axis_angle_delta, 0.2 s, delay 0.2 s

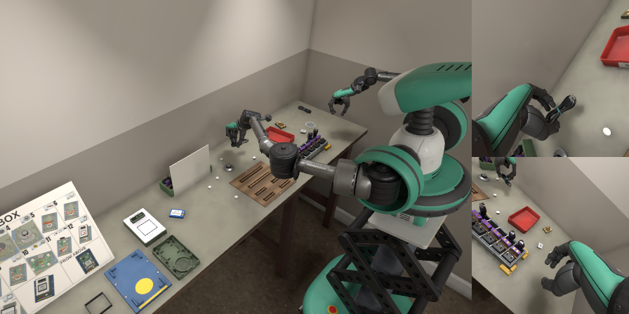R 474 -325 163, -4 3 -100, 98 19 -4, 26, tips 14 27 124, 24 67 125, 7 67 126, -10 40 66, -22 39 59. L 733 105 79, 7 13 -99, -94 34 -2, 27, tips 15 -25 124, 24 -68 125, 7 -67 125, -10 -42 56, -22 -42 51. Base. Camera -127 985 964, 55 -56 -62, -72 -70 0

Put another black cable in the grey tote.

right position: 4.8 3.3 4.0; rotation: 0.47 0.35 -0.81 23.3; gripper: 2.5; thumb: 0.0 0.0 0.0; index: 0.0 0.0 0.0; ring: 0.0 0.0 0.0; little: 0.0 0.0 0.0
left position: -2.8 -5.9 3.0; rotation: -0.82 -0.33 0.47 16.1; gripper: 1.2; thumb: 0.1 -1.8 -0.5; index: -0.1 0.8 -0.2; middle: -0.1 0.9 -0.3; ring: 0.0 0.0 0.0; little: 0.0 0.0 0.0
base: 0.0 0.0 0.0
